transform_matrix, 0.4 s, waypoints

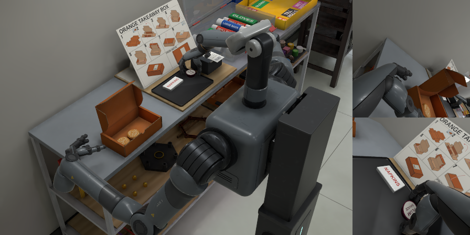R 657 -506 839, -1 -1 -100, 94 35 -1, 61, tips 17 8 124, 27 86 125, 6 86 125, -16 86 121. L 624 157 882, -11 -99 -11, -96 8 26, 96, tips 17 12 122, 29 -105 124, 6 -106 125, -18 -106 121. Base. Camera -379 865 2002, 49 -59 -65, -78 -62 -2
right matrix: -0.348 0.938 -0.007 0.657 0.938 0.348 -0.006 -0.506 -0.003 -0.008 -1.000 0.839; gripper: 0.061; thumb: 0.017 0.008 0.124; index: 0.027 0.086 0.125; middle: 0.006 0.086 0.125; ring: -0.016 0.086 0.121
left matrix: 0.246 -0.963 -0.109 0.624 -0.130 0.079 -0.988 0.157 0.961 0.257 -0.106 0.882; gripper: 0.096; thumb: 0.017 0.012 0.122; index: 0.029 -0.105 0.124; middle: 0.006 -0.106 0.125; ring: -0.018 -0.106 0.121
base: 0.000 0.000 0.000

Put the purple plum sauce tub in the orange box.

right matrix: -0.348 0.938 -0.007 0.659 0.938 0.348 -0.007 -0.506 -0.004 -0.008 -1.000 0.832; gripper: 0.062; index: 0.027 0.085 0.124; middle: 0.006 0.085 0.125
left matrix: 0.243 -0.964 -0.110 0.624 -0.130 0.080 -0.988 0.157 0.961 0.255 -0.106 0.883
